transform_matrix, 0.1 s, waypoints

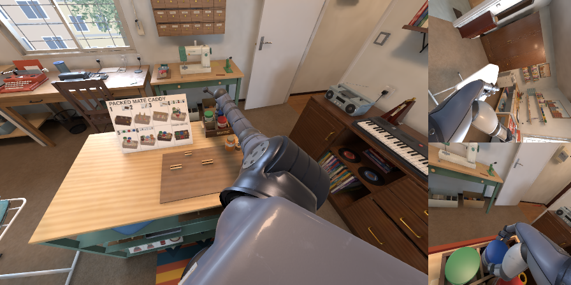R 502 -751 112, 22 0 -98, 7 -100 2, 51, tips 16 12 124, 24 78 125, 5 79 125, -10 43 56, -22 42 50. L 555 336 573, 96 -23 17, -28 -86 42, 96, tips 15 12 123, 21 -106 124, 4 -106 125, -13 -107 122, -28 -104 102. Base. Head -57 47. Camera 94 -66 674, 37 -56 -74, -83 -55 0
right matrix: 0.973 0.071 0.220 0.502 0.073 -0.997 -0.001 -0.751 0.219 0.017 -0.975 0.112; gripper: 0.051; thumb: 0.016 0.012 0.124; index: 0.024 0.078 0.125; middle: 0.005 0.079 0.125; ring: -0.010 0.043 0.056; little: -0.022 0.042 0.050
left matrix: -0.054 -0.282 0.958 0.555 0.449 -0.864 -0.229 0.336 0.892 0.418 0.173 0.573; gripper: 0.096; thumb: 0.015 0.012 0.123; index: 0.021 -0.106 0.124; middle: 0.004 -0.106 0.125; ring: -0.013 -0.107 0.122; little: -0.028 -0.104 0.102
base: 0.000 0.000 0.000
head: -0.987 0.828

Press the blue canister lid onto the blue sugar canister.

right matrix: 0.973 0.069 0.220 0.502 0.071 -0.997 -0.001 -0.751 0.219 0.017 -0.975 0.111; gripper: 0.053; thumb: 0.016 0.010 0.124; index: 0.024 0.080 0.125; middle: 0.005 0.081 0.125; little: -0.021 0.042 0.050
left matrix: -0.054 -0.282 0.958 0.555 0.450 -0.863 -0.229 0.337 0.892 0.418 0.174 0.573
base: 0.000 0.000 0.001
head: -0.977 0.828
